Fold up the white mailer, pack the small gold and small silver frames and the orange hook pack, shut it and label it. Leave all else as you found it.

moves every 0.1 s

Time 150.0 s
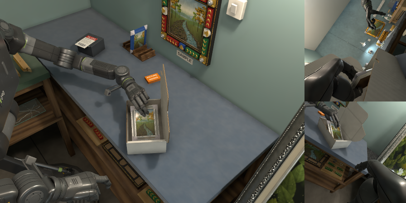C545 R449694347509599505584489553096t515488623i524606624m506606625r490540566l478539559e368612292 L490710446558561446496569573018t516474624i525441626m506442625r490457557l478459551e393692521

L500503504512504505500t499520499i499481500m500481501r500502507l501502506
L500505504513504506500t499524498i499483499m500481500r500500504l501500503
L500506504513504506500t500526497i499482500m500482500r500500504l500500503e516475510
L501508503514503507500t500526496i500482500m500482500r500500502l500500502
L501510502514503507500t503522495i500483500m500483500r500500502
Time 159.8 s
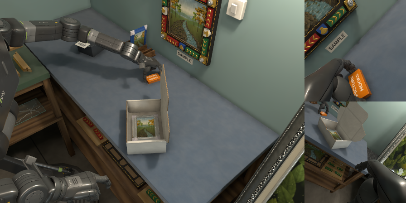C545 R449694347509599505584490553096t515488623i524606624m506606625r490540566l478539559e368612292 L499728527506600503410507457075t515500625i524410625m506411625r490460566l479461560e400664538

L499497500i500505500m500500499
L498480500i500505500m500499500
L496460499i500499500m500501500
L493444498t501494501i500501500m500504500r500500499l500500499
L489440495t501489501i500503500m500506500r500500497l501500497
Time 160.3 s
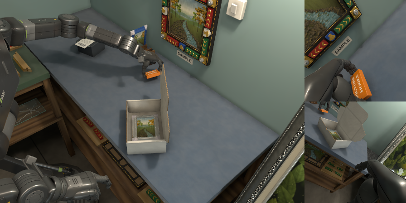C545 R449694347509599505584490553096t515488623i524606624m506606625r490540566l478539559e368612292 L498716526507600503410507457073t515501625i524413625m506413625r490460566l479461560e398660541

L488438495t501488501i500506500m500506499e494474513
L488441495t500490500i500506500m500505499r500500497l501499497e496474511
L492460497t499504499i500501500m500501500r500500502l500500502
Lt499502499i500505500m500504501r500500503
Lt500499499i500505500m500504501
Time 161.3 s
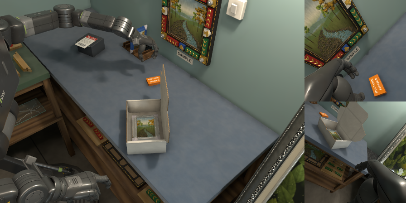C545 R449694347509599505584490553096t515488623i524606624m506606625r490540566l478539559e368612292 L494695524506600503410507457044t515486625i524427626m506427626r490460566l479461559e396651546

Lt500495500i500505500m500506500
Lt500495500i500506500m500506500
Lt500495500i500506500m500506500
Lt500495500i500506500m500506500
Lt500495500i500506500m500506500
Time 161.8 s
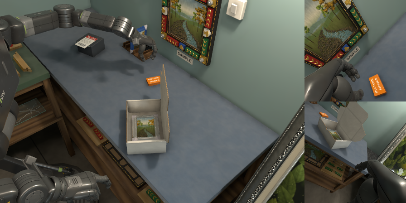C545 R449694347509599505584490553096t515488623i524606624m506606625r490540566l478539559e368612292 L493695524506600503410507457026t515478625i524437626m506437626r490460566l479461559e396651546

Lt500494500i500506500m500506500
Lt500494500i500506500m500506500
Lt500494500i500506500m500506500
Lt500494500i500506500m500506500
Lt500494500i500506500
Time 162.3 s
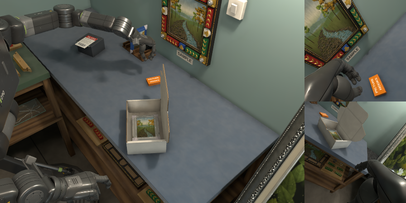C545 R449694347509599505584490553096t515488623i524606624m506606625r490540566l478539559e368612292 L493695524506600503410507457010t515470625i524445626m506446626r490460566l479461559e396651546

Lt500494499m500503499
Lt500494499
Lt499495500
Lt499496500
Lt500496500
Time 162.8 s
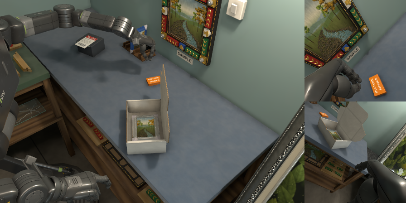C545 R449694347509599505584490553096t515488623i524606624m506606625r490540566l478539559e368612292 L493695524506600503410507457000t515461624i524450626m506449625r490460566l479461559e396651546

Lt500496500
Lt501496499i499502499m500502499
Lt501492497i499504498m500504498r500500497l500499498
Lt501492497l501500497
Lt500497499i500502499m500502499r500500497l501500497
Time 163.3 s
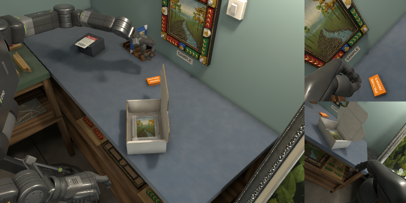C545 R449694347509599505584490553096t515488623i524606624m506606625r490540566l478539559e368612292 L493695524506600503410507457000t515458624i524450625m507450625r490460564l479461557e396651546

Lr500500497l500500498
Lr500499498l500499498
hold
Lr500499499
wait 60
Lt500498499i499500500m499500500
Lt500513503i501486504m500491503r500500501l500500501
Lt499533503i504465504m501465505r500500504l500501504
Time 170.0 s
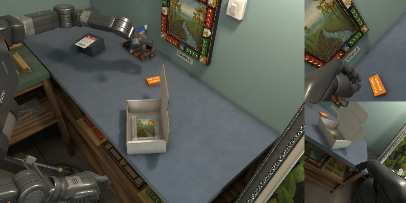C545 R449694347509599505584490553096t515488623i524606624m506606625r490540566l478539559e368612292 L493695524506600503410507457007t515465626i525442628m506445627r490459561l479460555e396651546

Lt500547500i502451499m500447500r500501505
Lt501535498i500461496l500501504
Lt501524496i497478496l500500502
Lt500511497i497490497m500492498
hold
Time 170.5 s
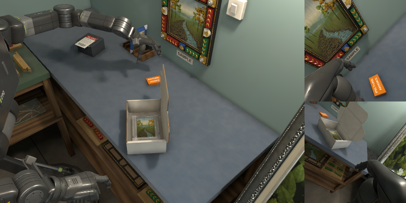C545 R449694347509599505584490553096t515488623i524606624m506606625r490540566l478539559e368612292 L493695524506600503410507457096t515511623i524395625m506394626r490460566l479461560e396651546

hold
hold
L502513498500503501500t500499501i500502501m500502500
L504526496499505502500t500496501l500500499
L505536495499507503500t500491502i500504501m500504500r500499498l500500498
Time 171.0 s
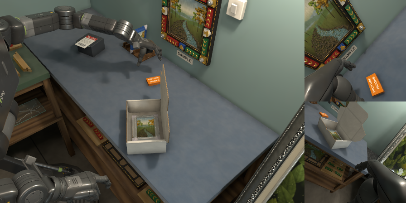C545 R449694347509599505584490553096t515488623i524606624m506606625r490540566l478539559e368612292 L494701523505600502408505461096t515510623i523396625m506395625r490460566l478461559e397653545

L505536495498507503500t500499500i500501500m500501500r499500500l501500500
L505535495498507503500i500499500
L504533494499507502500m500499500l500500501
L503522496t500502500r500500501
L501509498500502500500
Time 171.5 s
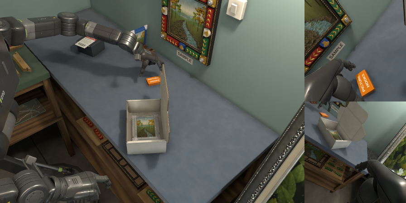C545 R449694347509599505584490553096t515488623i524606624m506606625r490540566l478539559e368612292 L496715521501600501405501470096t515510624i523396625m506396625r490460566l478461560e399659542

hold
hold
L499499501
hold
hold
L499499501
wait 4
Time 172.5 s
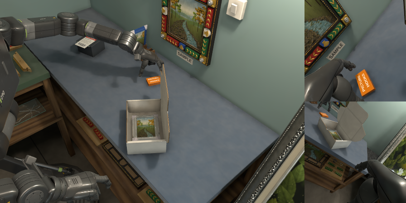C545 R449694347509599505584490553096t515488623i524606624m506606625r490540566l478539559e368612292 L496715521501600500405501470096t515511624i523396625m506396625r490460566l478461560e398659542

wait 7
L506512503t500497501i500504501m500503500
L512523504t500495501i500506501m500505500
L512529504i500505500m500505500e511509487
L508523502t500495500i500504500m500505500
L503519502t500496500i500503500m500505500
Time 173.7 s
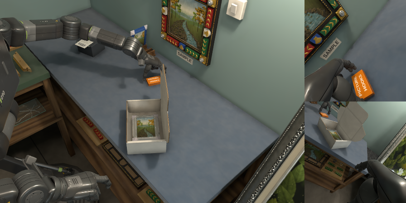C545 R449694347509599505584490553096t515488623i524606624m506606625r490540566l478539559e368612292 L500724522501600500405501470088t515505625i523403626m506402625r490460566l478461560e402662538

L500516501t500496500i500504500m500505500
L499510501t500496500i500504500m500505500
Lt500496500i500503500m500505500
Lt500496500i500504500m500505500
Lt500496500m500505500
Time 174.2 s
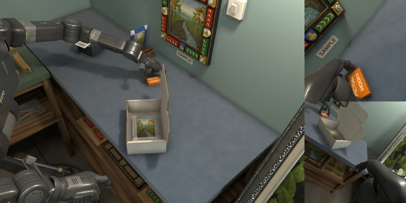C545 R449694347509599505584490553096t515488623i524606624m506606625r490540566l478539559e368612292 L501729522501600500405501470076t515499625i523408626m506409625r490460566l478461560e402664536

Lt500496500i500504500m500505500
L500498500t500501500i500504500m500501500
L499489500t500501500
L498477500t500495500i501500500m500502500r500500499
L496463500t500487501i500501500m500505500r500500497l501500498
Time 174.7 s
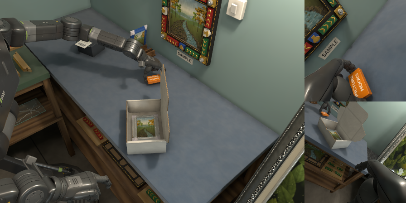C545 R449694347509599505584490553096t515488623i524606624m506606625r490540566l478539559e368612292 L500724522501600500405501470073t515499624i524411626m506411625r490460566l478461560e402663537

L493455499t500484500i500504500m500506499
L491451498m500507499r500500497l501499497e494478514
L490450497i499507500m500508499r500500497
L489450497l501500498
L490453497t501488500r500500497l500500498
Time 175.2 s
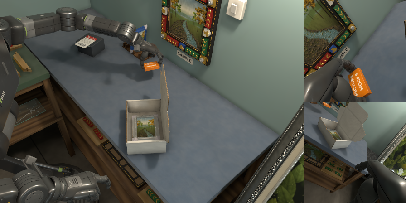C545 R449694347509599505584490553096t515488623i524606624m506606625r490540566l478539559e368612292 L496701521501600501405502470070t515496624i523412625m506412625r490460561l479460556e399654543

L493468499
L496486499i500506500r500499497l500500498
hold
Lt500487500r500499498l500499498
hold
hold
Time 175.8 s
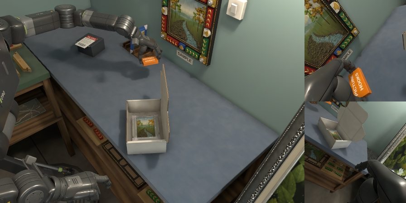C545 R449694347509599505584490553096t515488623i524606624m506606625r490540566l478539559e368612292 L495695520501600500405501470070t516496624i524412625m506412625r490459557l478459552e398651545

Lr500499499l500499498
L500500500
hold
Lr500499499
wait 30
L491500479500512500500
L483501457500524500500
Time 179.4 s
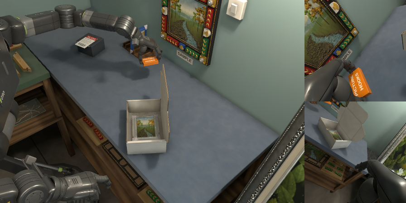C545 R449694347509599505584490553096t515488623i524606624m506606625r490540566l478539559e368612292 L494696519501600500404501474070t515496624i524412625m506412625r490458556l478458551e398651545

L477502442500532500500e494501504
L478502442500532500500
L478502442500533500500
L479503441499533501500
L482503441499533501500
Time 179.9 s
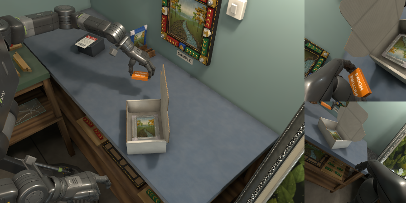C545 R449694347509599505584490553096t515488623i524606624m506606625r490540566l478539559e368612292 L484697491501600500404501526070t515496624i524412625m506412625r490458556l478458551e397652545

L487503440499533500500
L495503440500533500500e524503478
L501503440500533500500e530502471
L506502439500533500500
L506503438499532500500
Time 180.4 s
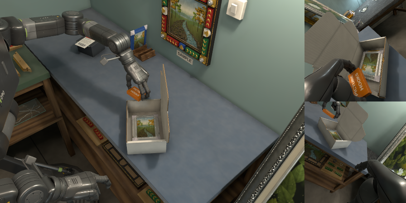C545 R449694347509599505584489553096t515488623i524606624m506606625r490540566l478539559e368612292 L481699465501600500427501569070t515496624i524412625m506412625r490458556l478458551e409654533

L508505439499532500500
L509511443500531500500
L512525458500523499500
L515537475500514499500
L514541492500506499500
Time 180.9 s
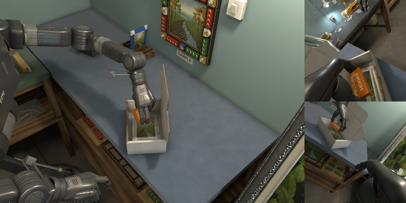C545 R449694346509599505584490553096t515488623i524606624m506606625r490540566l478539559e368612292 L487708438500600500467500594070t515496624i524412625m506412625r490458556l478458551e421660511

L512536499
L508529502e501510487
L505522502
L501512501
hold
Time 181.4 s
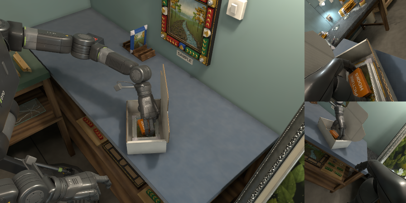C545 R449694347509599505584490553096t515488623i524606624m506606625r490540566l478539559e368612292 L491721438500600499469501595070t515496624i524412625m506412625r490458556l478458551e422665504

hold
L499499501
hold
hold
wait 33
Rt500511502i500491501m500494500 Lt500494500i499503500m500504500
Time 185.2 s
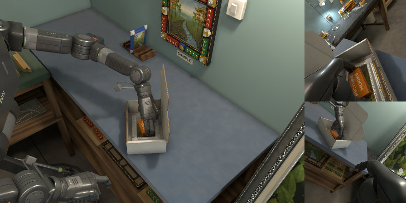C545 R449694347509599505584490553096t515488623i524606624m506606625r490540566l478539559e368612292 L491721438501600499469501595070t515496624i524412625m506412625r490458556l478458551e421666504

Rt500517502i500486501m500489500 Lt500501500i500501500m500501500
Rt500516501i500486501m500488500 L499498501i500499500m500499500
Rt500511500i500489500m500488500 Lt500501500i500498500m500498500
Rt500504500i500490500m500488500 Lt500501500i500497500m500497500
Rt500505500i500496500m500490500 Lt500502500i500497500m500497500
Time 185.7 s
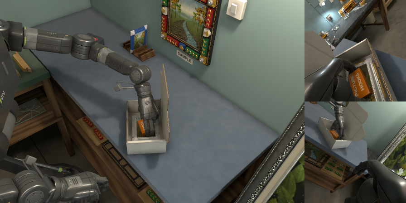C545 R449694347509599505584490553066t515507625i524586626m506589625r490540566l478539559e368612292 L491721438501600500469501595075t515499624i523410625m506410625r490458556l478458551e421665504

Ri500497500m500495500 Lt500507500i500491500m500491500r500500503l500501503
Rt500504500m500499500 Lt500512499i500490500m500487500r500501504
Rt501513499i499492499m500495499r500500498l501500498 Li500491500m500487500r500503504l501502506
Rt500502500i500499500m500498500r500500499l501500500 Lt500509498i500492499r500502505l501501503
Rt500498500m501500500r500500501 Lt499511497i501487496r500500504
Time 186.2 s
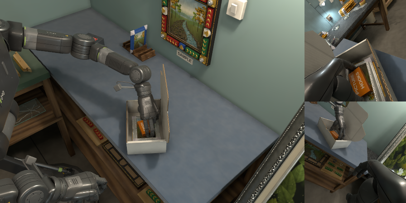C545 R449694347509599505584490553048t516517624i523579625m506581625r490540565l479539558e368612292 L491721438501600499469501595088t516503626i523404627m506397626r490460561l478461556e421665504

Rm500502500r500500501l500500501 Lt499513496i501485495m500495500r500499503l500500502
Rm500501500 Lt498515495i501484494m500495499r500500502
Lt498518494i501483493m500495499r500500502
Lt498519494l500500502
Lt500511496i501500500m500493499
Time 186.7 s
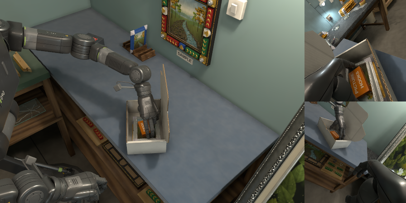C545 R449694347509599505584490553056t515511625i524582626m506583625r490540566l479539559e368612292 L490721438501600500469501595096t514518621i524390623m506393625r490460565l478461558e421665504

Lt501497501i500503501
Lt501493503i500503502r500500501l501500501
Lt500493503m499500500
Li500499500m500502501
Lm500503501
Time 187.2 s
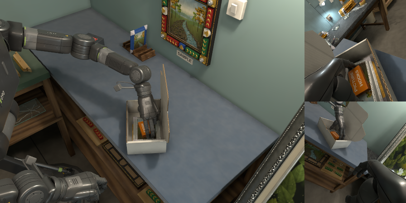C545 R449694347509599505584490553056t515511625i524582626m506583625r490540566l479539559e368612292 L491721438501600500469501595096t515513623i524394624m506391625r490459566l479461560e421665504

hold
Lm500501500
L500498501
L499489501
L498474501
R499499501 L496457500
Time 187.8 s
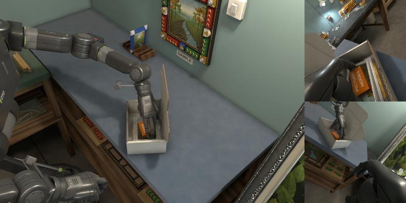C545 R449694347509599505584490553056t515511625i524582626m506583625r490540566l479539559e368612292 L490718438501600500469501595096t515513623i524394624m506393626r490459566l479461560e422664505

L491443500
L488444504497496498500e497477526
L487456512493488493500
R503493515500501499500 L488473519489481488500
R512482538501503497500 L489484521486477485500
